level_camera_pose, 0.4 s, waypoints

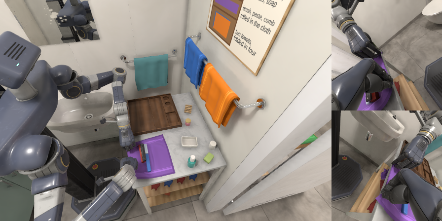R -199 811 310, 0 100 0, -23 0 97, 0, tips 14 42 125, 20 48 125, 4 49 126, -12 47 122, -28 49 110. L -230 812 446, 0 100 0, -23 0 97, 0, tips 14 -40 126, 23 -48 125, 4 -49 127, -13 -47 122, -27 -49 109. Base. Camera 850, -1 74 67, 100 1 0
R450703328500600500477500597000t500500500i500500500m500500500r500500500l500500500 L442703362500600500477500597000t500500500i500500500m500500500r500500500l500500500 B500500500

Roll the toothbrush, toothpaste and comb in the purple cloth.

R451702328500600500477500597001t503520492i499490496m501494497r500499500 L444702362t503476492i496511496m500507496
